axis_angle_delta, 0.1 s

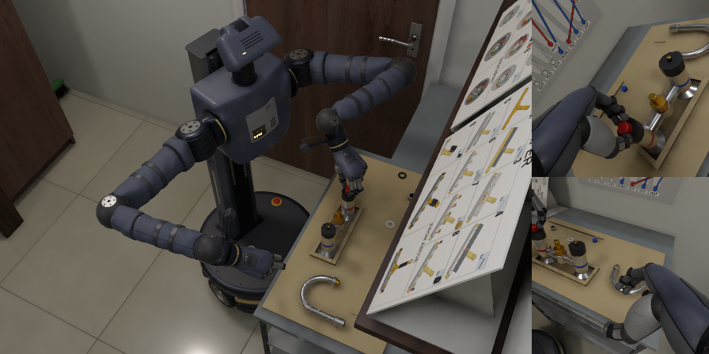R 459 -309 141, -20 46 -86, 91 42 1, 54, tips 15 12 124, 24 81 125, 7 81 125, -10 40 66, -22 39 59. L 457 30 145, 5 2 -100, -99 16 -5, 20, tips 15 -29 125, 24 -64 125, 6 -65 126, -9 -40 59, -21 -40 54. Base. Camera 1143 -833 1556, -49 40 -77, 69 73 -7

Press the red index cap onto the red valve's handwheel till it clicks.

right position: 0.0 -0.2 0.0; rotation: -0.54 0.25 -0.80 0.2; gripper: 5.4; thumb: 0.0 0.0 0.0; index: 0.0 0.0 0.0; middle: 0.0 0.0 0.0; ring: 0.0 0.0 -0.1; little: 0.0 0.0 0.0
left position: 0.2 0.0 0.7; rotation: 0.05 0.50 -0.87 0.6; gripper: 2.6; thumb: 0.0 0.5 0.0; index: 0.0 -0.5 0.0; middle: 0.0 -0.5 0.0; ring: 0.0 0.0 0.2; little: 0.0 0.0 0.2
base: 0.0 0.0 0.0
